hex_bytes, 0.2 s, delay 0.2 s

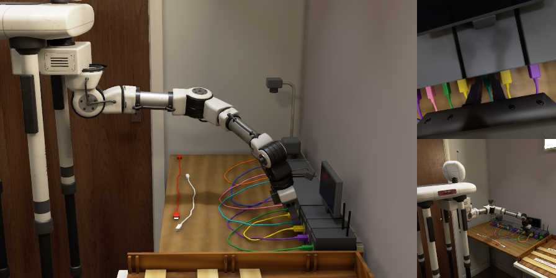R 269 679 1445, 36 93 2, 3 1 -100, 20. Base. Camera 728, 0 28 96, 100 -1 0

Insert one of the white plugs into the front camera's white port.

7FD7EE7598077FD7F4C13800800800
